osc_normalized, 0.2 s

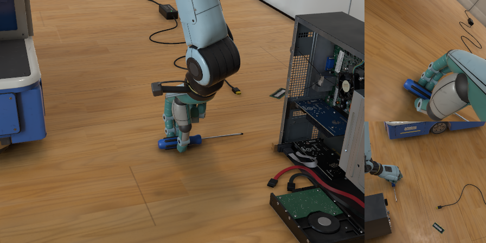R 386 546 17, 0 0 -100, -100 2 0, 22, tips 18 38 147, 28 78 149, 8 77 148, -12 49 69, -25 48 62. Camera 1283 237 573, -83 29 -47, 32 95 3

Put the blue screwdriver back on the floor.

[0.000, 0.000, 0.000, 0.000, 0.000, 0.000, 0.89, 0.006, 0.073, -0.024, -0.009, -0.032, -0.012, -0.003, -0.031, -0.014, -0.004, 0.011, -0.005, 0.000, 0.000, 0.000]
